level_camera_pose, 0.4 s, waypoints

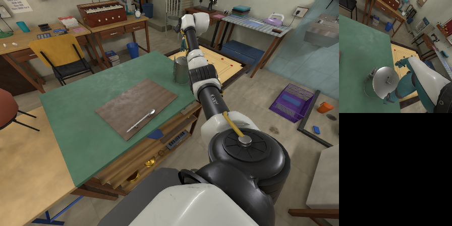R 110 383 776, -1 100 0, -20 0 98, 96, tips 15 -11 123, 24 104 125, 6 106 125, -10 41 64, -21 39 59. Base. Camera 586, 2 79 61, 100 -3 0
R527596444499600500480500598096t500500500i500500500m500500500r500500500l500500500 B500500500

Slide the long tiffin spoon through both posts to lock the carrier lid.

R527594443499600500480500598081t500513501i500489501m500488500r500499501
